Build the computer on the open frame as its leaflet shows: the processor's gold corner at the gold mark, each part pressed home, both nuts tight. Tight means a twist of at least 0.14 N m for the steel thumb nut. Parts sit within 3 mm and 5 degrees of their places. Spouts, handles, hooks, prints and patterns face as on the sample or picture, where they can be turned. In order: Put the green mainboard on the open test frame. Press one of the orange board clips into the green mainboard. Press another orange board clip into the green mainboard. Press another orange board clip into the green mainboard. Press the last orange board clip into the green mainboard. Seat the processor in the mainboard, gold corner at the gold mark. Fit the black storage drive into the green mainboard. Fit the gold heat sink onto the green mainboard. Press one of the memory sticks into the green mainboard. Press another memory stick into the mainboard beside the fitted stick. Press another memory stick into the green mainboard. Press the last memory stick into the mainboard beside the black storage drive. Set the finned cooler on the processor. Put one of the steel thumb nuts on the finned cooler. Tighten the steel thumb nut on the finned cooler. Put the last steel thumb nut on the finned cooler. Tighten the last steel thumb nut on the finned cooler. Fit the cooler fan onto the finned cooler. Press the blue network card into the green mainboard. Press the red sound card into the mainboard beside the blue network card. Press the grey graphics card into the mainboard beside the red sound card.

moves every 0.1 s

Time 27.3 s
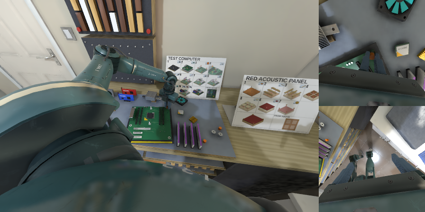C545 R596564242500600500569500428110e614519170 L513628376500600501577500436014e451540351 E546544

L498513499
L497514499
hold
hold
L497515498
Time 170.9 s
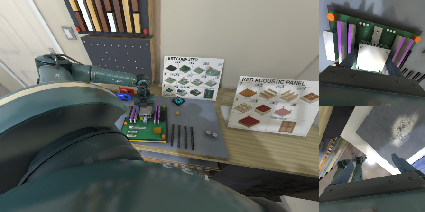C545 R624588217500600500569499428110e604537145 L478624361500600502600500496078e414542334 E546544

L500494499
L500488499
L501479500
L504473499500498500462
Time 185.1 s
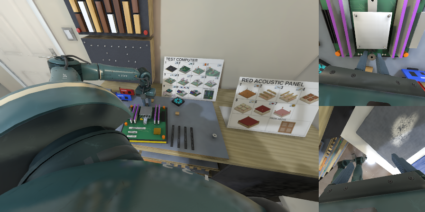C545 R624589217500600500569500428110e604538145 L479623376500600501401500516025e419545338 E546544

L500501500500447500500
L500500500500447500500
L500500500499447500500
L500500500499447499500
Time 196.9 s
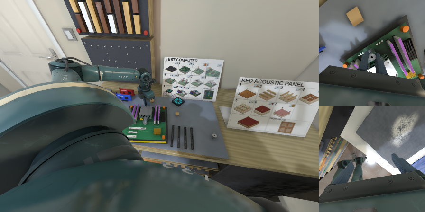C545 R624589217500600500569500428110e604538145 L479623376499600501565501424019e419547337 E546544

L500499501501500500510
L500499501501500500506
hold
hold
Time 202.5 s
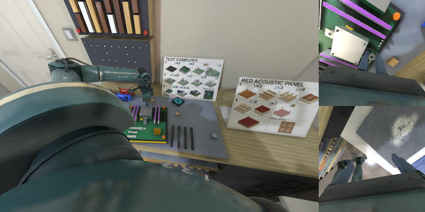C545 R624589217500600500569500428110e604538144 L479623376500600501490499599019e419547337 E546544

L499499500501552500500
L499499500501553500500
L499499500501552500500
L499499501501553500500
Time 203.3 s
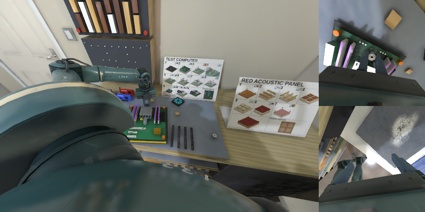C545 R624589217500600500569500428110e604538144 L479623376500600500599500510019e419547337 E546544

L499499501502552500500
L499499501501553500500
L500499501501552500500
L500499501501549500500
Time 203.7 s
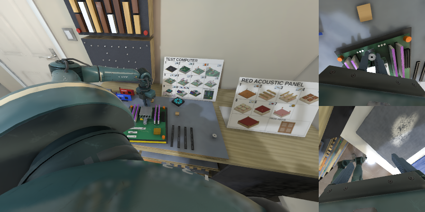C545 R624589217500600500569500428110e604538144 L479624376500600501572501431019e419547337 E546544

L500499501501531500500
L500499501501511500500
hold
hold
L500499501501500500510
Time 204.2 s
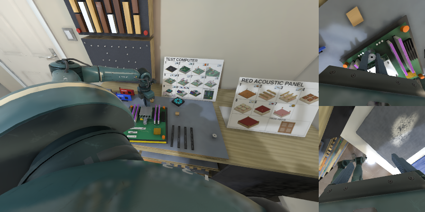C545 R624589217500600500569500428110e604538145 L479624376499600501565501424019e419548337 E546544

L500499501501500500506
hold
hold
L500500499500496500500
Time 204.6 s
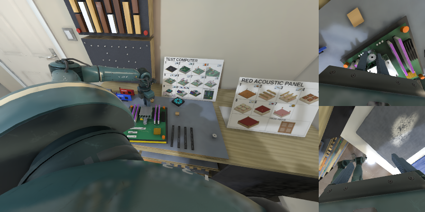C545 R624589217500600500569500428110e604538145 L479623376499600502565502424025e419547337 E546544

L500500499500477500500
L500500500500456499500
L500501500500446499500e500497501
L499500500499444500500
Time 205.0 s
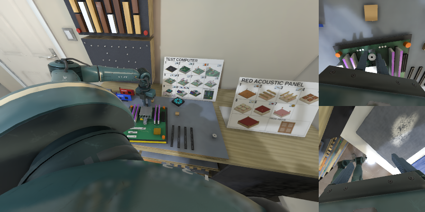C545 R624589217500600500569500428110e604538145 L479623376500600502595501468025e419547337 E546544

L500499500499443500500
L500501499499444499500
L500501500500445499500
L500500500500445500500
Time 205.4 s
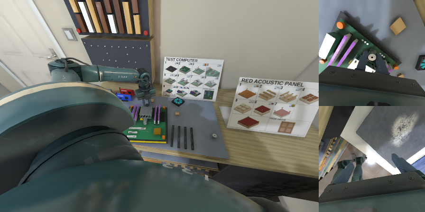C545 R624589217500600500569500428110e604538145 L478623376500600501587499549025e419547337 E546544

L500500500500444500500
L500500500500444500500
L500500500500443500500
L501500500500444499500
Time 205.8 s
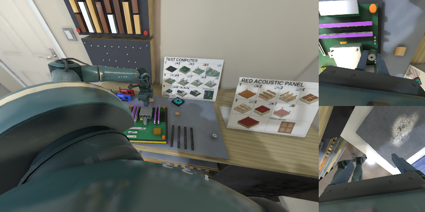C545 R624589217500600500569500428110e604538145 L479623376499600502521498598025e419547337 E546544

L500500500500444499500
L499500500499444500500
L500500500499445500500
L501500500500444500500
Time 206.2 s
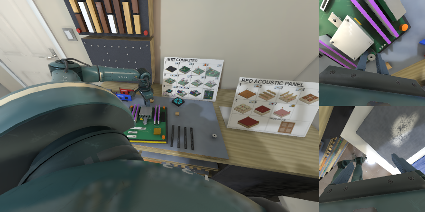C545 R624589217500600500569500428110e604538144 L479623376500600501442499581025e419547337 E546544

L500500500500444500500
L500500500500443500500
L500500500500445500500
L500500500500444499500
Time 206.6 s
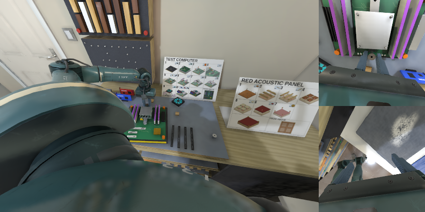C545 R624589217500600500569500428110e604538145 L479623376499600502401499511025e419548337 E546544

L500500500500444499500e500497501
L500499500499443500500
L500499500499443500500
L500501499500445500500
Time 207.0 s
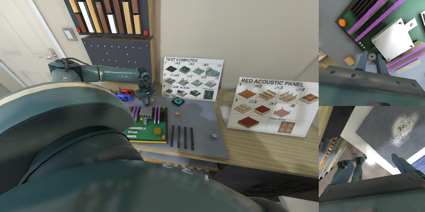C545 R624589217500600500569500428110e604538145 L479623376500600501425501434025e419547337 E546544

L500500500500444500500
L500500500500447500500
L500500500500464500500
L500501500500482500500
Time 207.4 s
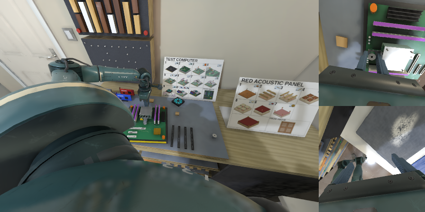C545 R624589217500600500569500428110e604538145 L479623376499600502487502401025e419547337 E546544

hold
hold
hold
L500500500500500500475
hold
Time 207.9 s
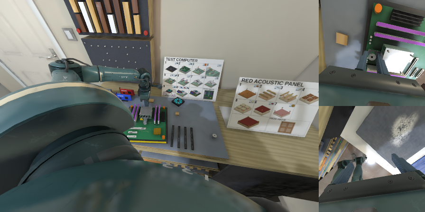C545 R624589217500600500569500428110e604538145 L479624376499600502492502400024e419547337 E546544

hold
hold
L500500500500512500500
L500500500500533500500
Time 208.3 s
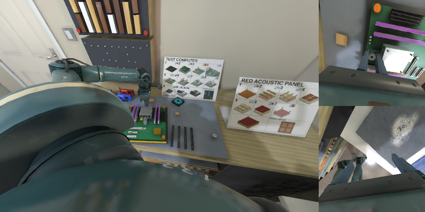C545 R624589217500600500569500428110e604538145 L479624376499600502485502401019e419547337 E546544

L500500500500547500500
L500500500500552500500
L500500500500552500500
L500500500500552500500
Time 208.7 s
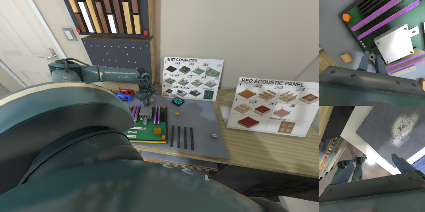C545 R624589217500600500569500428110e604538145 L479624376500600501423501437019e419547337 E546544

L500500500501552500500
L500500500501552500500
L500500500501553500500
L500500500501553500500
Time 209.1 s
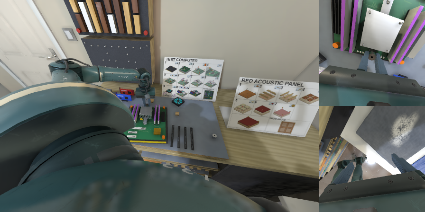C545 R624589217500600500569500428110e604538144 L479624376500600501400500510019e419548337 E546544

L499500500501553500500
L499500500501553500500
L499500500501553500500
L499500500501552500500
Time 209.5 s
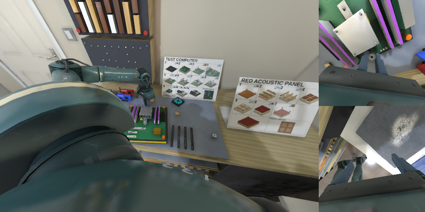C545 R624589217500600500569500428110e604538144 L479624376500600501436499577019e419548337 E546544

L499500500501553500500e500497501
L499500500501552501500
L499500500501552501500
L499500500501552500500
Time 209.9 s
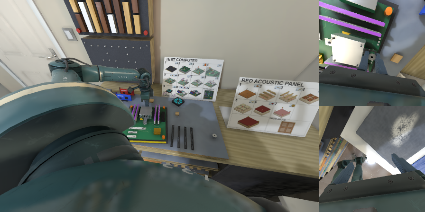C545 R624589217500600500569500428110e604538144 L479624376500600501510499600019e419547337 E546544

L499499500501552500500
L499499501501553500500
L499499501501553500500
L499499501501553500500
